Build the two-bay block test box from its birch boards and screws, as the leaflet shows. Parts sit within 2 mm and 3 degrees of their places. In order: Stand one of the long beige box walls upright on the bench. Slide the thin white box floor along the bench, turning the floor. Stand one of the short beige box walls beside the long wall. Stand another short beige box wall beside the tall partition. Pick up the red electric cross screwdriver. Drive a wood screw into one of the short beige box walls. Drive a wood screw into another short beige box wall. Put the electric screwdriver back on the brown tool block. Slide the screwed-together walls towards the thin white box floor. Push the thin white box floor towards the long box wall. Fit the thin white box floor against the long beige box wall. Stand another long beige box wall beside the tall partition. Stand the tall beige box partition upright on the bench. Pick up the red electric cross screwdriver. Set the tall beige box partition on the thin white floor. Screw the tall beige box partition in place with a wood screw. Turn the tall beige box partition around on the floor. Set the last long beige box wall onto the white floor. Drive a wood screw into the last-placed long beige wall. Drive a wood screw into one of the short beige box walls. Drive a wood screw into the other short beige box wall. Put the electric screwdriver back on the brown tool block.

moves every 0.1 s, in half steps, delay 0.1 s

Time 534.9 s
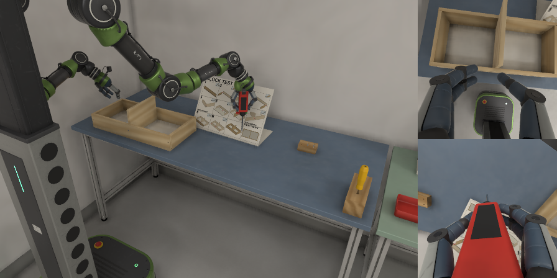C530 R546665609500600506400500501035t500474644i512526646m488526646e467615547 L386664642524586544588500452034t500526645i512475647m488475647e323631549

B534439500
B534439500
B533440500
B531442499
B530445499
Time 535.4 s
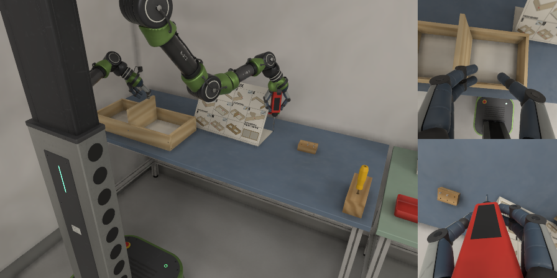C530 R584666608500600506400500501035t500474644i512526646m488526646e505615547 L424664641524587544588500452034t500526645i512475647m488475647e360631548

B528449500
L495498498500500500500 B525455500
B521461500
B518467500
B514474500
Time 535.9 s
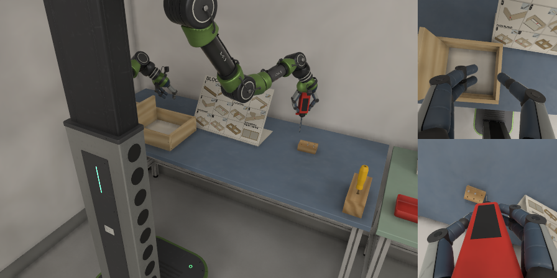C530 R612666607500600506400500501035t500474644i512526646m488526646e531615546 L452664640524587544588500452034t500526645i512475647m488475647e387631548

L494500499 B510481500
B506489500
hold
hold
R495502502
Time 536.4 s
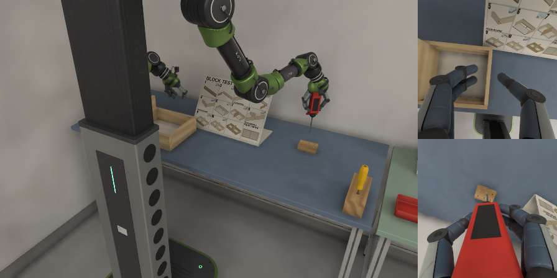C530 R620666607500600506400500501035t500474644i512526646m488526646e537615546 L460664640524587544588500452034t500526645i512475647m488475647e393631547

R500514504
R506530507
R507540510
R506544511
R503542512
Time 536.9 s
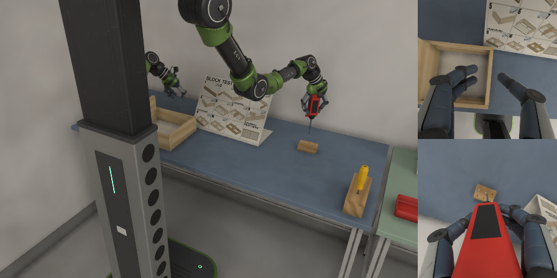C530 R621671609500600506400500501035t500474644i512526646m488526646e539614547 L460664640524587544588500452034t500526645i512475647m488475647e393631548

R500534509500498500500
R499526508
R498516504
hold
hold
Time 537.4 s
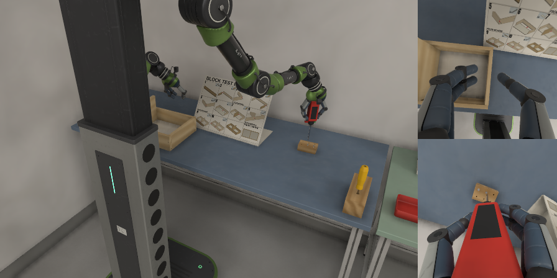C530 R621679611500600506400500500035t500474644i512526646m488526646e540612549 L460664640524587544588500452034t500526645i512475647m488475647e393631548

hold
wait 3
R499494497
hold
R501494498
hold
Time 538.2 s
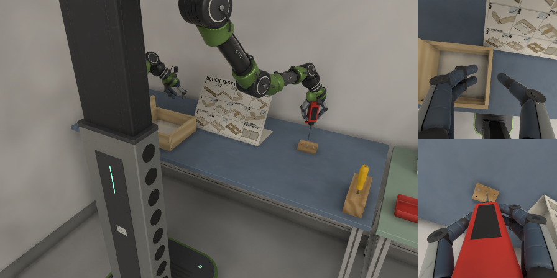C530 R622679610500600506400500500035t500474644i512526646m488526646e540612549 L460664640524587544588500452034t500526645i512475647m488475647e393631548

hold
hold
R496498498
R496504498
R499510497
R499512497502502501500
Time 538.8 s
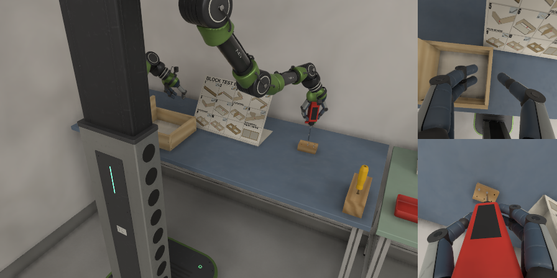C530 R622679610500600506400500500035t500474644i512526646m488526646e541612549 L460664640524587544588500452034t500526645i512475647m488475647e393631548

R499514497
R498514499
R498512499500500500500
R498510499
R498506499
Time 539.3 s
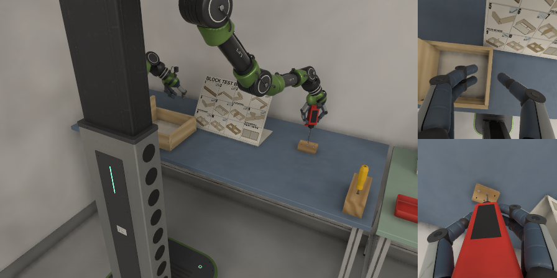C530 R622683610499600506400499501035t500474644i512526646m488526646e542611550 L460664640524587544588500452034t500526645i512475647m488475647e393631548

R496506498
R496504498
R496506498
hold
R497508497
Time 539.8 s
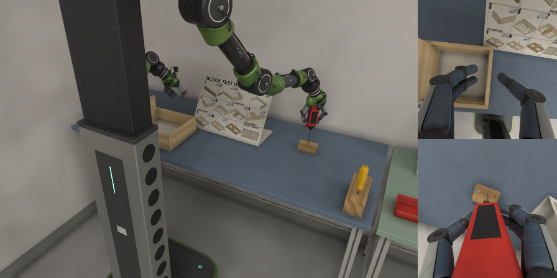C530 R622684611500600506400500501035t500474644i512526646m488526646e542610550 L460664640524587544588500452034t500526645i512475647m488475647e393631548

hold
hold
hold
R496502498
R496498498
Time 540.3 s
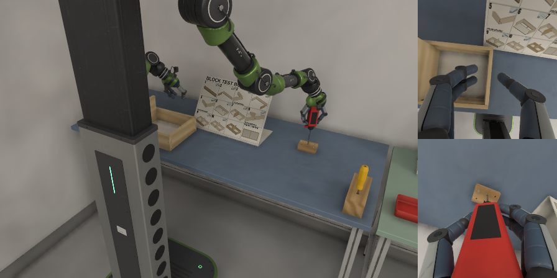C530 R622685611499600506400499500035t500474644i512526646m488526646e542610550 L460664640524587544588500452034t500526645i512475647m488475647e393631548

R496496498
R496488498
R497480497
R498468499
R496462498
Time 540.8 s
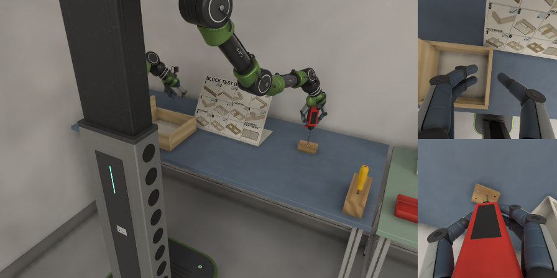C530 R622683610499600506400499501035t500474644i512526646m488526646e541611549 L460664640524587544588500452034t500526645i512475647m488475647e393631548

R498452499
R496444498
R498430499
R498418499
R498404499
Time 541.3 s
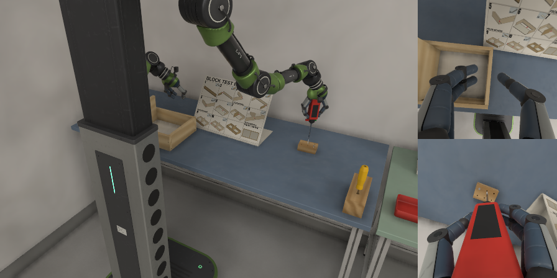C530 R622672610500600506400500501035t500474644i512526646m488526646e540612549 L460664640524587544588500452034t500526645i512475647m488475647e393631548

R498394499
R496390498
R498388499
R496392498
R498400499
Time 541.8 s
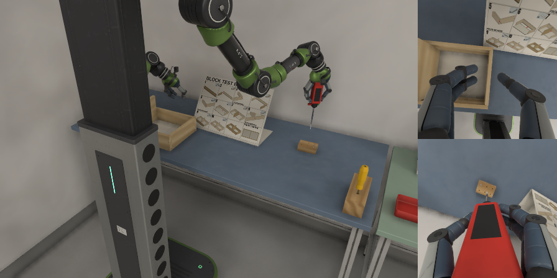C530 R622650610500600507400500501035t500474644i512526646m488526646e542611550 L460664640524587544588500452034t500526645i512475647m488475647e393631548

R496418498
R498438499
R498460499
hold
hold
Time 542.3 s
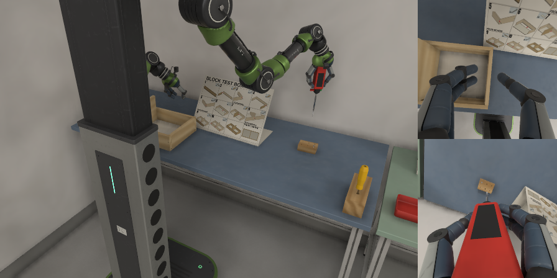C530 R622636610499600506400499501035t500474644i512526646m488526646e544608552 L460664640524587544588500452034t500526645i512475647m488475647e393631548

hold
R496496498
hold
B500501500
B497506500
B493513500
B490521500
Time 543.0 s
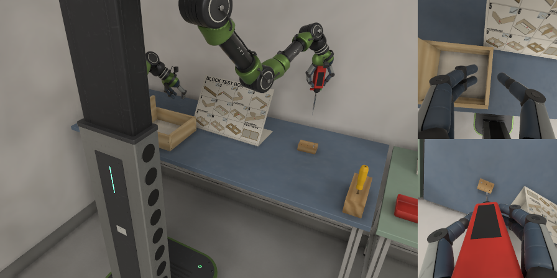C530 R621637611499600506400499501035t500474644i512526646m488526646e541608552 L459664640524587544588500452034t500526645i512475647m488475647e390631548

B486529500
B483536500
B480541500
B478546499
B475551499
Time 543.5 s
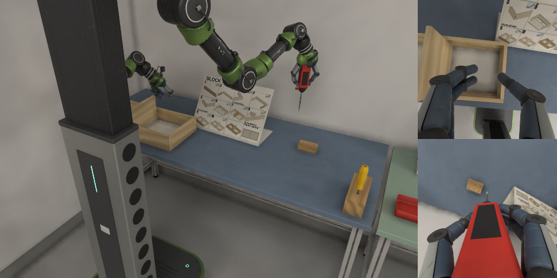C530 R600636612499600506400499501035t500474644i512526646m488526646e519608554 L438664642524587544588500452034t500526645i512475647m488475647e368631549

B473555500
B472559500
B471562500
B469563500
B469564500
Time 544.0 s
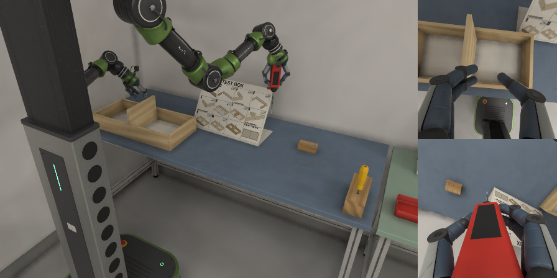C530 R565636614499600506400499501035t500474644i512526646m488526646e483608556 L403664644524587544588500452034t500526645i512475647m488475647e333631552

B469564499
B469563499
B470561500
B472559500
B473555500
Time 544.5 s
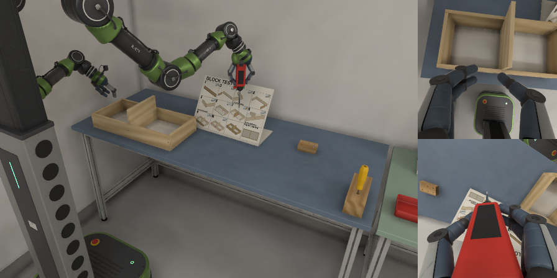C530 R527636617499600506400499501035t500474644i512526646m488526646e446608559 L366664647524587544588500452034t500526645i512475647m488475647e295631555

B475551499
B478547499
B480541500
B483535500
B486528500
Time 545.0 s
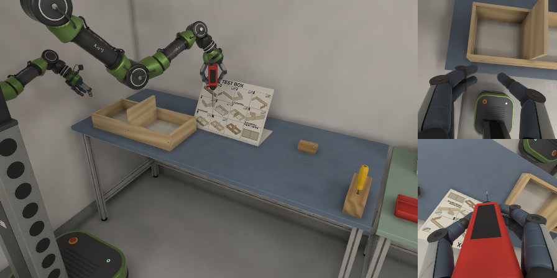C530 R499636619500600506400500501035t500474644i512526646m488526646e419608561 L337664650524587544588500452034t500526645i512475647m488475647e269631557

B490521500
B493514500
B497507500
hold
hold
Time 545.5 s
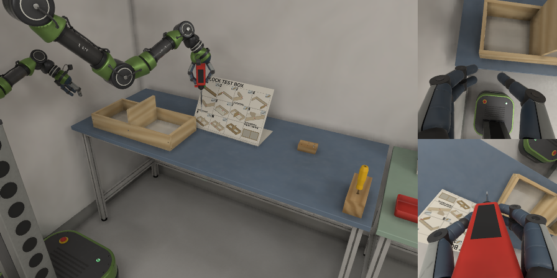C530 R489636620500600506400500501035t500474644i512526646m488526646e412608561 L328664650524587544588500452034t500526645i512475647m488475647e261631558

hold
hold
hold
hold
hold
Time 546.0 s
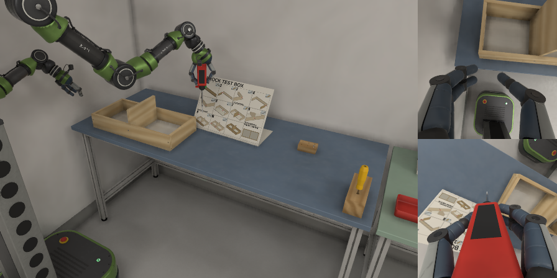C530 R490636619499600506400499501035t500474644i512526646m488526646e412608561 L328664650524587544588500452034t500526645i512475647m488475647e261631558

hold
hold
R498498499 L498500499
R496508498e502510501 L496510498e501512503
R496524498e502528501 L496528498e501530503
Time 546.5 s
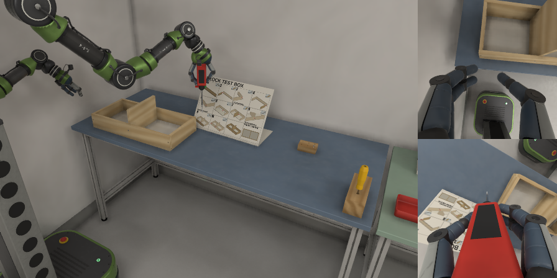C530 R490637620499600506400499501035t500474644i512526646m488526646e412609561 L329664650524587544588500452034t500526645i512475647m488475647e261631558

R496542498e502544501 L496546498e501546503
R496556498e500552500 L498560499e501552503
R498558499e500552500 L498562499e500552500
R496556498e500552500 L498558499e500552500
R497548497e502550501 L497552497e501552503
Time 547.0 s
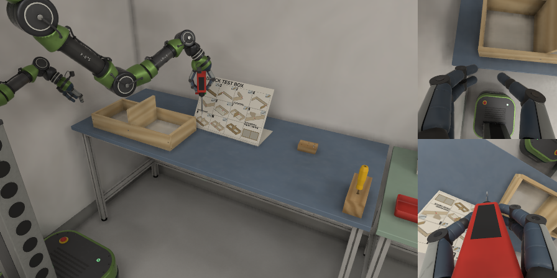C530 R490648620499600506400499501035t500474644i512526646m488526646e412619561 L328675650524587544588500452034t500526645i512475647m488475647e261642557

R497540497e503548503 L496544498e501552503
R496528498e505540504 L496530498e502548505
L498514499
hold
R498494499
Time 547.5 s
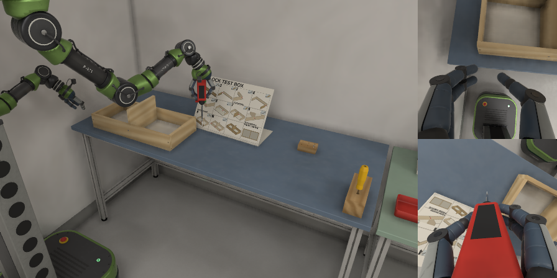C530 R490655619499600506400499501035t500474644i512526646m488526646e412627561 L328683650524587544588500452034t500526645i512475647m488475647e261650558

hold
hold
hold
R481500489498498499500 L504504515503500499500
R461504480495494498500 L511510534505500498500
R430512471488488492500 L519516559508500497500
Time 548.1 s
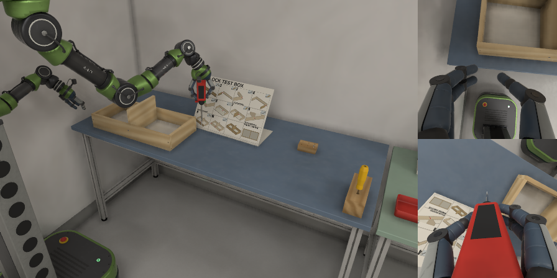C530 R488656618500600505400500500035t500474644i512526646m488526646e410629560 L329684652525586545588500452034t500526645i512475647m488475647e262650559

R406520471483484490500 L526522578509500495500
R383528473477478487500 L533526596511498494500
R367534479474474484500 L538530609513498495500
R357538486471470482500 L542532616516498494500
R355540492470466480500 L544532616516498494500
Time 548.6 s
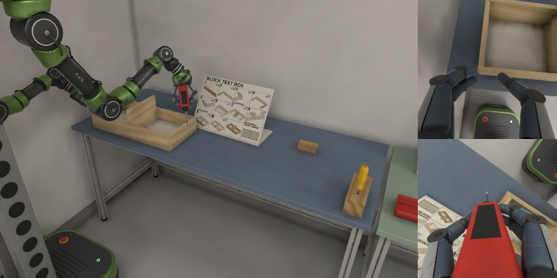C530 R464662613511599490402509483035t500474644i512526646m488526646e391641552 L337690673527581552588501452034t500526645i512475647m488475647e270651575

R355542496469462477500 L541530608514498493500
R354542498469460475500 L535526597513500495500
R355544500470460473500 L528520579511500496500
R355544500470458473500 L522514558508500497500
R357544501473456472500 L513508534505500498500
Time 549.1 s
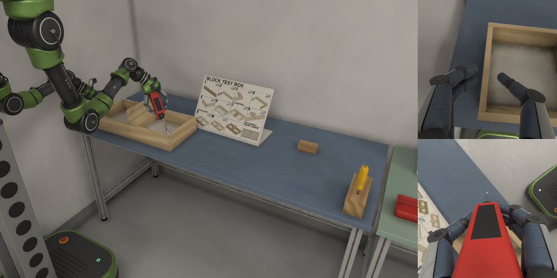C530 R433672612535590475415520452035t500474644i512526646m488526646e372649539 L345695694529575559588502453034t500526645i512475647m488475647e277650590

R356546503474454471500
R356546503475452469500
R355548505475450469500
R357548506476448470500
R359548507477446468500
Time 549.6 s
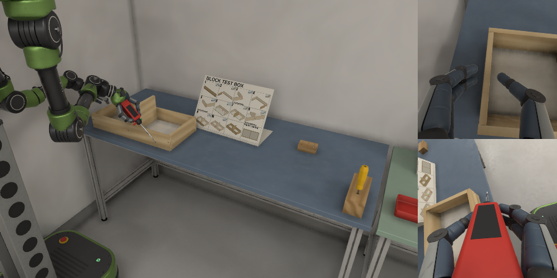C530 R403681614564573477444524421035t500474644i512526646m488526646e364651527 L346696696530575560588502453034t500526645i512475647m488475647e278649592

R359548507480444467500
R358550508480442467500
R358550508480442467500
R360550509483440466500
R361550512483438464500
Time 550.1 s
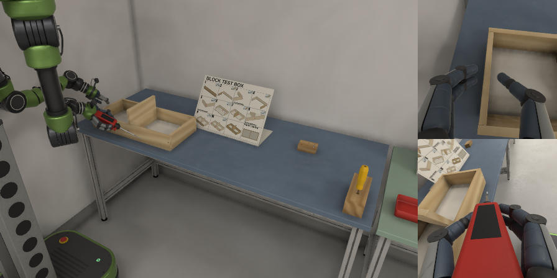C530 R373692616586550501489520403035t500474644i512526646m488526646e362651523 L346696696530575560588502453034t500526645i512475647m488475647e278649592

R361550512483438464500
R363550513485436465500
R364550514486434463500
R365550516486432463500
R366550519487432461500
